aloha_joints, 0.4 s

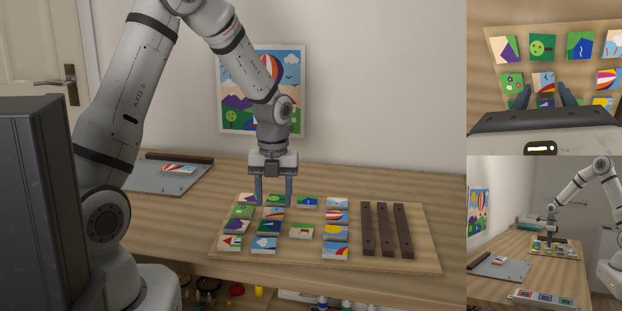R joints 40 26 116 0 38 -35, 418 -302 49, 0 0 -100, -9 -100 0, 55. Torso joints 428. Base. Camera -669 -313 561, 94 9 -34, 8 -100 -4
[0.703, 0.456, 2.021, 0.006, 0.667, -0.617, 0.50, 0.428, 0.000, 0.000, 0.000]

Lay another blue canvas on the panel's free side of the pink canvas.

[0.700, 0.482, 2.027, 0.005, 0.634, -0.614, 0.50, 0.428, 0.000, 0.000, 0.000]
